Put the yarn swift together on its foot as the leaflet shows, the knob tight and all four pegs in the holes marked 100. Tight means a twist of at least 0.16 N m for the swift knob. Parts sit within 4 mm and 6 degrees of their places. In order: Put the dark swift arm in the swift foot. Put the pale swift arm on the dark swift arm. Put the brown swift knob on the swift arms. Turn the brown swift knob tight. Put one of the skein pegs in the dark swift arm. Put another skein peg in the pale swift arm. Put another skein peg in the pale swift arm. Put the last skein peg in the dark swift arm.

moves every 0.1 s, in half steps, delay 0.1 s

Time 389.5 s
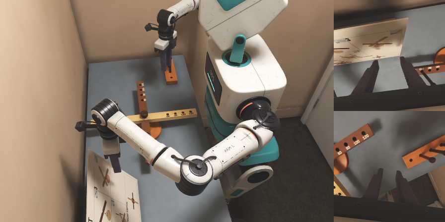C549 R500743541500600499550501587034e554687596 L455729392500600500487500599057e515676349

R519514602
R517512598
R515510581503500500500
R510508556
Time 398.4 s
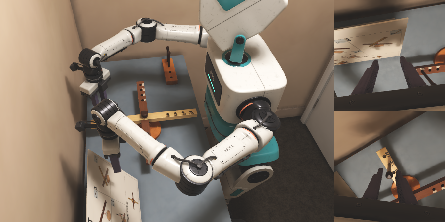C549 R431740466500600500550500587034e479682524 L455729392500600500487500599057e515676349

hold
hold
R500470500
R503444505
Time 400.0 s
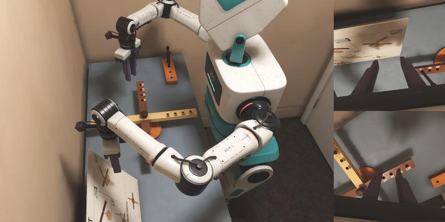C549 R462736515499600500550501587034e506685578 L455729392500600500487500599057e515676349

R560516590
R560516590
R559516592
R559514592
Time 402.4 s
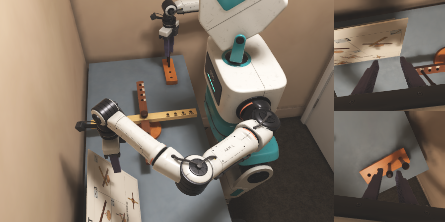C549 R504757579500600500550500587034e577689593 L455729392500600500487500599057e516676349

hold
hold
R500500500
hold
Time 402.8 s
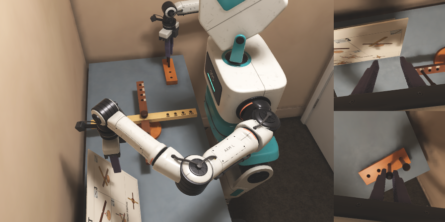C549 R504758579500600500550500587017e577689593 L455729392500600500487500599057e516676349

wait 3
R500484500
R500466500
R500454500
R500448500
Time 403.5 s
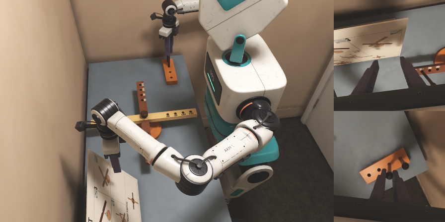C549 R504753579500600500550500587017e578689593 L455729392500600500487500599057e516676349

R500434500e492506504
R500426500e485500506
R500436500e486484504 Le500500500
R500456500e493478502
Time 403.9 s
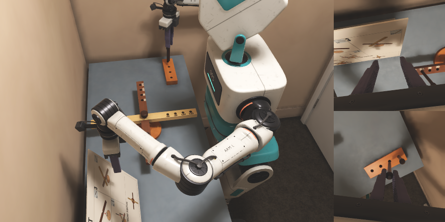C549 R504738579499600500550500587017e575688594 L455729392500600500487500599057e516676349

R500478500e494486500
hold
hold
hold
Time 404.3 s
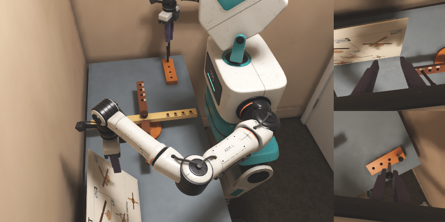C549 R504734579500600500550500587017e575686594 L455729392500600500487500599057e516676349

R493498471e493486502
R489496438500498500500e478480505
R488496412500494500500e457492508
R485496396500494500500
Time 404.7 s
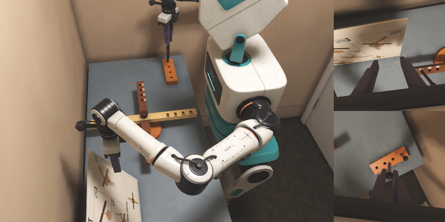C549 R502734570500600501549500587017e569684595 L456729392500600500487500599057e515676349

R487494392500494500500
R489494392497494500500
R493494390497494500500
R499496389498494499500
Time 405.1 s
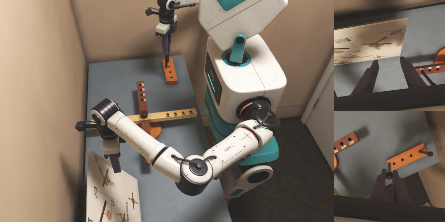C549 R500732546499600501545500590017e549685596 L455729392500600500487500599057e515676349

R503496390498494499500
R508494391e376504464 Le500498500
R512492393497496500500
R519494393498496499500
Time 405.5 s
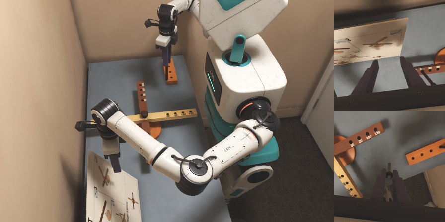C549 R501731522500600501541499591017e521687588 L455729392500600500487500599057e516676349

R529496394498496499500
R538494396498494499500e392478411
R544494398497494500500e407466403
R547494401497496500500e418460392
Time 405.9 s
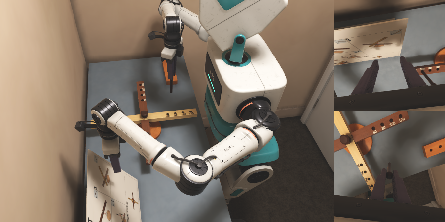C549 R508730499500600501537499593017e496682567 L455729392500600500487500599057e515676349

R546496405498496499500
R542500413497496497500
R528518442
R511534475
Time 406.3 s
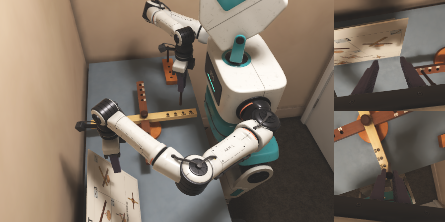C549 R517730480499600501534499594017e484676545 L455729392500600500487500599057e516676349

R502526494498500499500
R500508497
hold
hold
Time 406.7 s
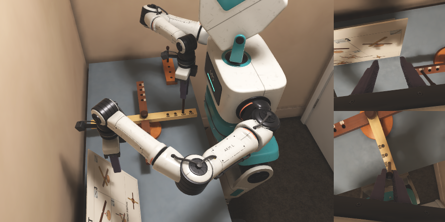C549 R518734478500600500534500594017e483678544 L455729392500600500487500599057e516676349

R499500502
R499504502
R500510500
R500512500
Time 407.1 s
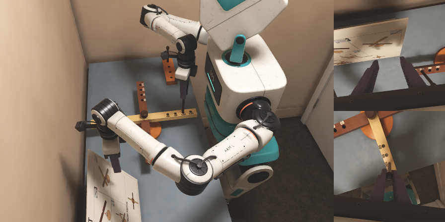C549 R518735478500600500534500594017e483679544 L455729392500600500487500599057e516676349

R500512500
R500510500
R500510500
R500512500
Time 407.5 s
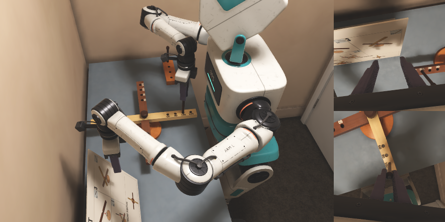C549 R518737478500600500534500594017e483681544 L455729392500600500487500599057e516676349

R500512500
R499512502
R500510500
R500508500
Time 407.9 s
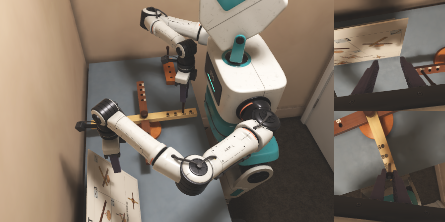C549 R518740478500600500534500594017e483682544 L455729392500600500487500599057e516676349

hold
hold
hold
hold
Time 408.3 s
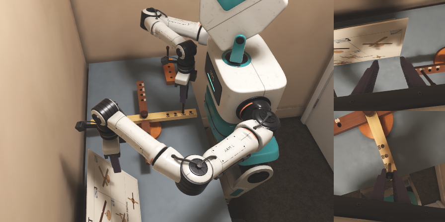C549 R518741478500600500534500594017e483683544 L455729392500600500487500599057e516676349

hold
hold
R500500500500500500517
hold
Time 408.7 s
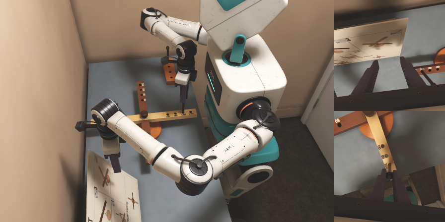C549 R518741478500600500534500594017e483683544 L455729392500600500487500599057e516676349

R500498500
hold
hold
hold
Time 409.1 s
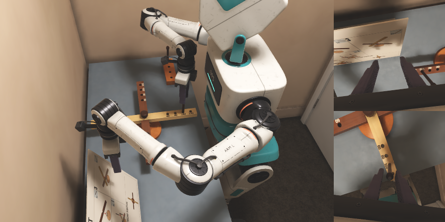C549 R518740478500600500534500594034e483682544 L455729392500600500487500599057e516676349

hold
hold
hold
hold
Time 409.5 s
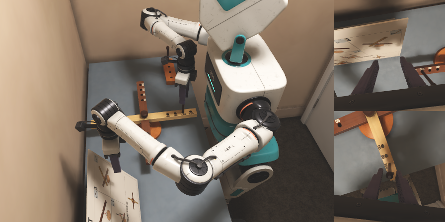C549 R518740478500600500534500594034e483682544 L455729392500600500487500599057e516676349

hold
hold
hold
hold
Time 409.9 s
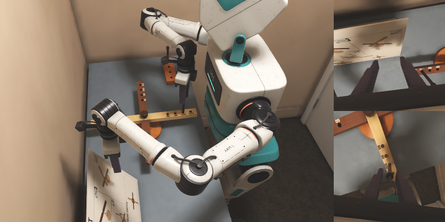C549 R518740478500600500534500594034e483682544 L455729392500600500487500599057e516676349

hold
R500472500
R498444506
R484446534
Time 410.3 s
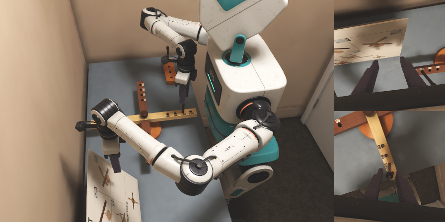C549 R518736478500600500534500594034e483679545 L455729392500600500487500599057e516676349

R471464565
R461486587
R458502596
R459508599
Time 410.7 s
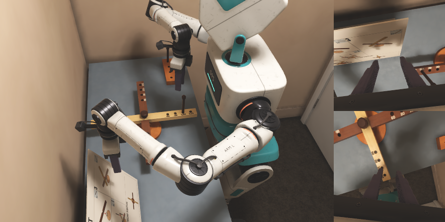C549 R511730493500600499534501594034e496682568 L455729392500600500487500599057e516676349

R457508600
R459510601
R463510602
R469510605
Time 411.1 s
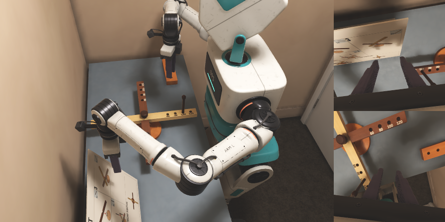C549 R502732515501600499534501594034e520687587 L455729392500600500487500599057e516676349

R475508604
R481508607
R487510609
R495510608
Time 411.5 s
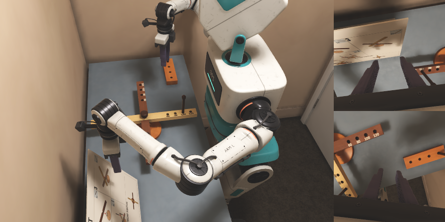C549 R497733538501600499534501594034e546686595 L455729392500600500487500599057e516676349

R501510608e594494506
R506508607e587500500
R512508607
R513510608
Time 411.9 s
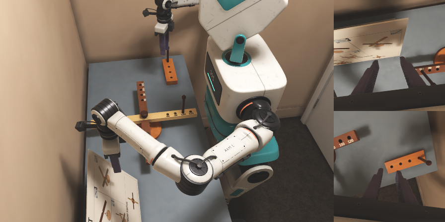C549 R498735559500600499534501594034e561685596 L455729392500600500487500599057e516676349

R515512607
R514522601
R512534588e535504493
R506544558
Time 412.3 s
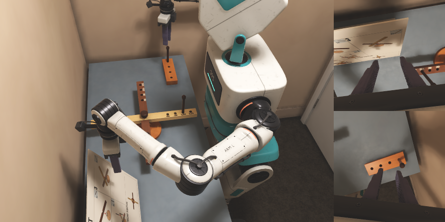C549 R502739585500600499534501594034e576684593 L456729392500600500487500599057e516676349

R502546525
R500530506
R500510500
hold
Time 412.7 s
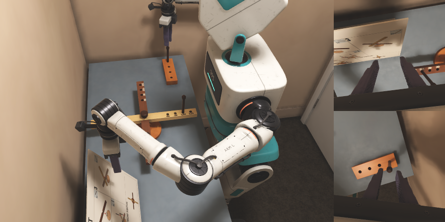C549 R502747590500600500534500594034e577684593 L455729392500600500487500599057e516676349

hold
R498514499
R500528500
R500534500
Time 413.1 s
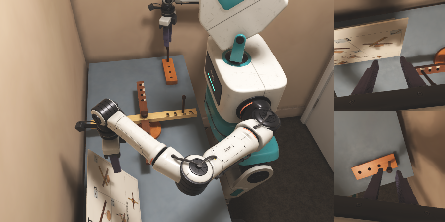C549 R502749590500600500534500594034e577684593 L455729392500600500487500599057e516676349

R500534500
R501532498
R500526500500500500474
R500516500
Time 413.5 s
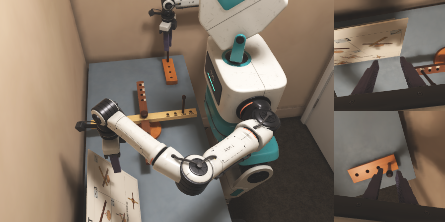C549 R502756590500600500534500594034e577683593 L455729392500600500487500599057e516676349

R500508500
R500502500
hold
hold
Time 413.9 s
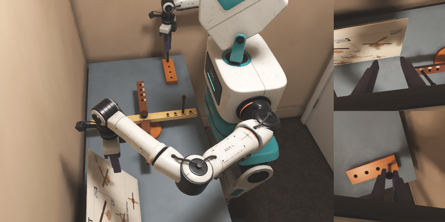C549 R502758590500600500534500594017e577683593 L455729392500600500487500599057e516676349

hold
hold
R500484500
R500466500
R500454500e506506500
